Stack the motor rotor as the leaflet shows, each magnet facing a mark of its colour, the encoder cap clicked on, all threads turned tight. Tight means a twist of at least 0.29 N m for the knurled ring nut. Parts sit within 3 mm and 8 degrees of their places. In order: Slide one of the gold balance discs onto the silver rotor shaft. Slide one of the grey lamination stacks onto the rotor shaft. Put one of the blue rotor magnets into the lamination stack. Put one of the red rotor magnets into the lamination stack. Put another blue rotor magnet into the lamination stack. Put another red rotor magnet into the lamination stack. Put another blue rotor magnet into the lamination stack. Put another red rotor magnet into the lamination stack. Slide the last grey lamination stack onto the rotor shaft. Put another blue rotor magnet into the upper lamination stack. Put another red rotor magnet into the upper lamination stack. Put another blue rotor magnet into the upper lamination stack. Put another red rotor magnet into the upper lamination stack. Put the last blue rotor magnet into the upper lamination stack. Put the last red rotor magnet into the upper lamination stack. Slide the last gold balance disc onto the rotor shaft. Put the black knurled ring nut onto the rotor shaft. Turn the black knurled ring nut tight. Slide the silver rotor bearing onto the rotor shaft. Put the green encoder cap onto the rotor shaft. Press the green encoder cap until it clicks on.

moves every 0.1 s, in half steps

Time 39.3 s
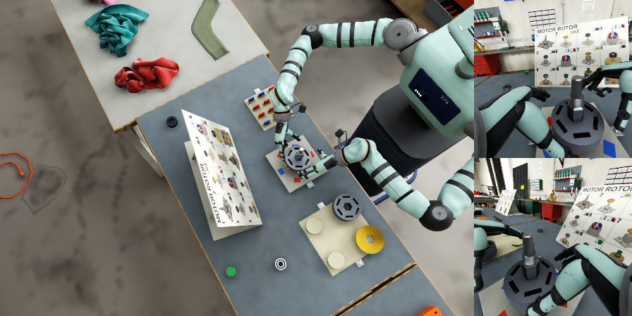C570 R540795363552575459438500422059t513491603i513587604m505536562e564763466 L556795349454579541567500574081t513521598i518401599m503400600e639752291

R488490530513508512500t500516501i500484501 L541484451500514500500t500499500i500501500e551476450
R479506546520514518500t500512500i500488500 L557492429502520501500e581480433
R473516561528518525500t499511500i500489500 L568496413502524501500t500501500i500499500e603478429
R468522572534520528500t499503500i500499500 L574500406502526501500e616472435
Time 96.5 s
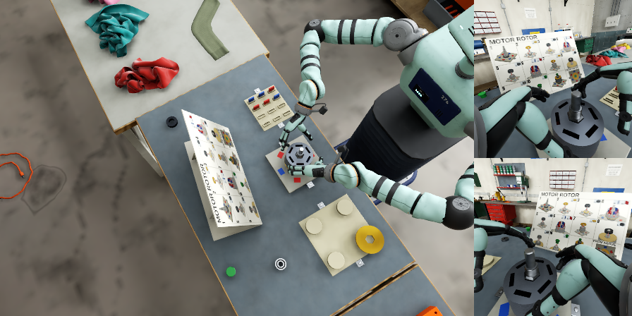C570 R545789365523574437406501466079t513484601i515595602m503557593e568767474 L551788346484579560596499527081t513521598i517400598m503400600e640729290

Rt500505502m502480474
Rm501495489
Rm500499494
Rm500499495
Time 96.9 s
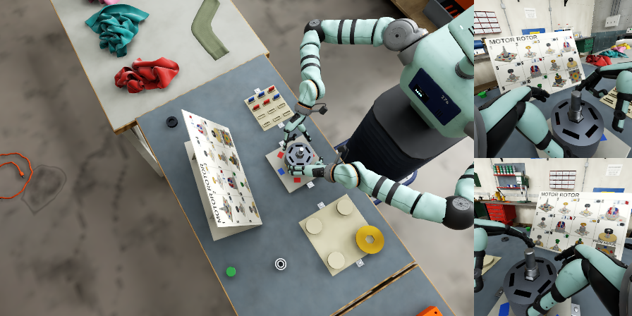C570 R545789365523574437406501466062t513489603i513589604m505537566e568767474 L551788346484579560596499527081t513521598i517400598m503400600e640729290

R503492505502500501500t500506501i500495501 L510500494498498499500t500502499i500498499m500498499
R500484516506498502500t500511501i500489501 L521502483494498498500
R494488536511496505500t500512501i500487501 L536506466490496497500t500501499m500498499
R490504559518496509500t499513500i499487500 L554512449485494496500
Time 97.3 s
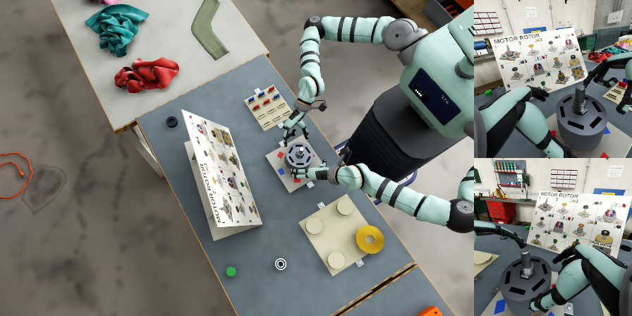C570 R544788369523577441406501465046t513499604i513578605m505536562e568763477 L555789342484581556596499529081t513522597i517399597m503399599e644729287

R488518582525494513500t499513500i499487500 L566516435481492495500t500500499
R484526595529492514500t500513500i500488500 L573520425477492494500
R482528601531492515500t500504500i500496500 L578522420475492493500e559484467
R480528602532492513500t501513499i502488499m500500498 L579522418475490493500e560484471
